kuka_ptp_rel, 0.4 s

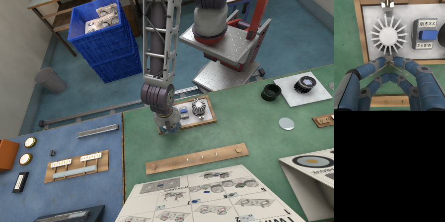R joints -19 40 106 0 34 -122, 798 174 48, 0 0 -100, -78 63 0, 12, tips 19 -13 146, 18 14 145, -18 5 145, -18 -4 145. Torso joints 412. Base. Camera 926 407 655, -25 -43 -87, -66 73 -17

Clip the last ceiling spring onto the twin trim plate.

PTP_REL {A1 0.00, A2 1.40, A3 0.04, A4 -0.01, A5 -1.42, A6 0.01}
GRIP(0.0)
